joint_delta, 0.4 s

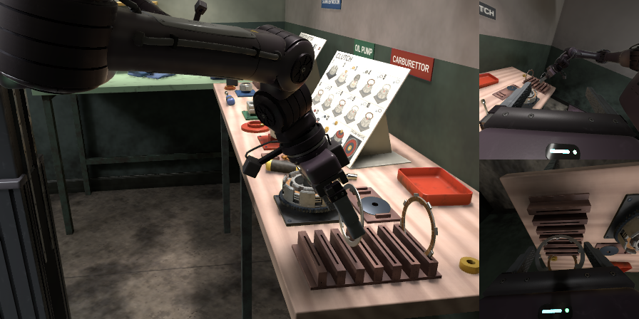R joints 58 73 -72 112 -57 -33 116, 521 -329 61, 48 -7 -88, 0 100 -8, 98. L joints 28 100 -64 144 12 30 -104, 345 85 271, 27 -96 -7, -93 -28 25, 110. Torso joints 786. Base. Camera 283 -906 388, 12 93 -36, 99 -13 -1

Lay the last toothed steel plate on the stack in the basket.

R532526524549481544309490 B500500500
